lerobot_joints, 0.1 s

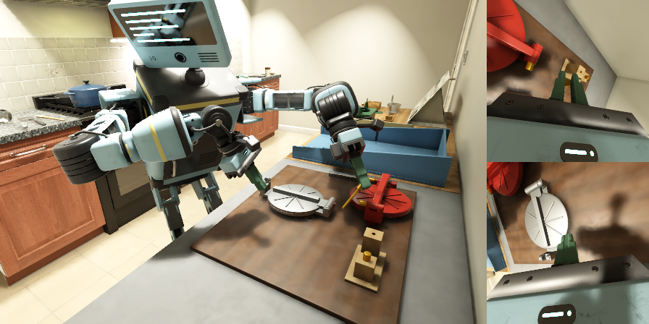R joints 118 30 -77 104 84 -72 -126, 538 -19 110, 24 45 -86, 40 -85 -34, 0. L joints 125 31 -85 81 -114 64 -79, 725 145 142, 65 -16 -74, 50 -64 58, 12. Torso joints 361. Base. Camera 1063 -402 452, -78 49 -39, 54 84 -3
{"right_j1.pos": 118.0, "right_j2.pos": 30.0, "right_j3.pos": -77.2, "right_j4.pos": 104.0, "right_j5.pos": 84.3, "right_j6.pos": -71.7, "right_j7.pos": -126.4, "right_grip.pos": 0, "left_j1.pos": 124.6, "left_j2.pos": 30.6, "left_j3.pos": -85.4, "left_j4.pos": 80.9, "left_j5.pos": -114.1, "left_j6.pos": 63.7, "left_j7.pos": -78.8, "left_grip.pos": 11, "t1.pos": 360.6, "forward.pos": 0.0, "left.pos": 0.0, "turn_left.pos": 0.0}

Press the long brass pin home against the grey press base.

{"right_j1.pos": 117.5, "right_j2.pos": 23.8, "right_j3.pos": -77.7, "right_j4.pos": 94.4, "right_j5.pos": 83.4, "right_j6.pos": -70.9, "right_j7.pos": -129.6, "right_grip.pos": 0, "left_j1.pos": 120.5, "left_j2.pos": 37.8, "left_j3.pos": -80.8, "left_j4.pos": 86.2, "left_j5.pos": -106.7, "left_j6.pos": 64.8, "left_j7.pos": -67.1, "left_grip.pos": 0, "t1.pos": 360.6, "forward.pos": 0.0, "left.pos": -0.1, "turn_left.pos": 0.0}
